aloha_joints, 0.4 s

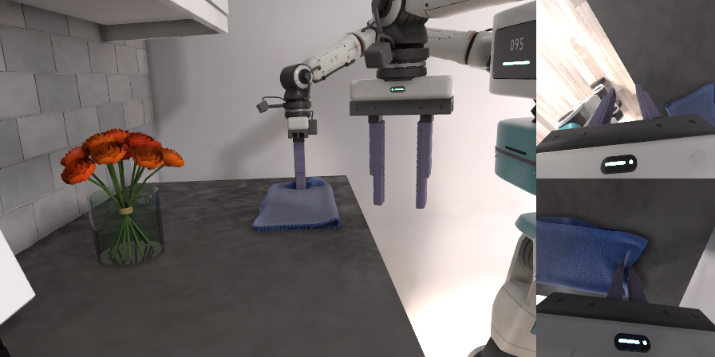R joints 109 30 -126 78 -64 67 38, 547 -197 17, 0 8 -100, 0 -100 -8, 10. L joints 113 54 -104 116 104 -88 -52, 400 232 102, 0 0 -100, 93 -38 0, 46. Torso joints 380. Camera 530 831 276, 9 -97 -23, -100 -8 -6
[1.964, 0.950, -1.820, 2.026, 1.810, -1.538, -0.912, 0.36, 1.901, 0.522, -2.191, 1.369, -1.110, 1.161, 0.658, 0.08, 0.380]

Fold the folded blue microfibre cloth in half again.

[1.964, 0.950, -1.820, 2.026, 1.810, -1.539, -0.913, 0.36, 1.920, 0.516, -2.189, 1.379, -1.110, 1.177, 0.673, 0.04, 0.380]
